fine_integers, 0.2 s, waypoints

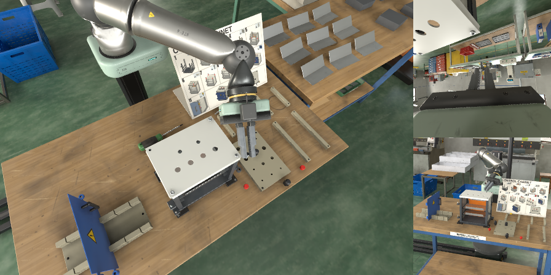R 819 114 304, 79 -34 -52, 40 92 0, 9. Base. Camera 935 -81 750, -40 26 -88, 52 86 2
81856,11409,30416,4314,20826,-2376,946,0,0,0

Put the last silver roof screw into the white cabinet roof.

78287,7471,30425,4981,20795,-2708,1,-1,1,0
